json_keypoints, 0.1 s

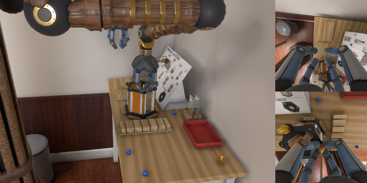R 575 -51 182, 0 1 -100, -96 -29 0, 19, tips 0 -19 178, 20 -1 178, 1 20 178, -19 1 179. L 677 347 301, 0 -1 -100, 92 40 0, 39, tips 0 29 179, 29 0 179, 0 -29 179, -29 0 178. Camera -123 -893 694, 55 71 -44, 80 -60 3
{"right": {"points": [575.7, -52.6, 301.9, 594.3, -45.6, 182.0, 556.6, -57.0, 181.9], "thumb": [0.0, -18.9, 178.1], "index": [20.3, -0.8, 178.1], "middle": [0.9, 20.1, 178.4], "ring": [-18.6, 0.5, 178.7]}, "left": {"points": [677.0, 347.4, 420.7, 704.6, 358.5, 300.7, 650.3, 334.8, 300.7], "thumb": [0.0, 29.4, 178.6], "index": [29.4, -0.5, 178.6], "middle": [0.0, -29.5, 178.6], "ring": [-29.2, 0.4, 178.5]}}

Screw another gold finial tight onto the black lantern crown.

{"right": {"points": [576.6, -53.4, 300.2, 587.8, -52.8, 180.1, 563.7, -50.1, 180.3], "thumb": [0.0, -7.7, 171.9], "index": [2.3, 1.2, 168.1], "middle": [-2.1, 1.1, 167.4], "ring": [0.3, -1.0, 167.7]}, "left": {"points": [677.0, 347.4, 420.2, 704.5, 358.6, 300.3, 650.4, 335.0, 300.2], "thumb": [0.0, 29.5, 178.1], "index": [29.7, -0.5, 178.2], "middle": [-0.6, -29.2, 178.3], "ring": [-29.9, 0.3, 178.2]}}
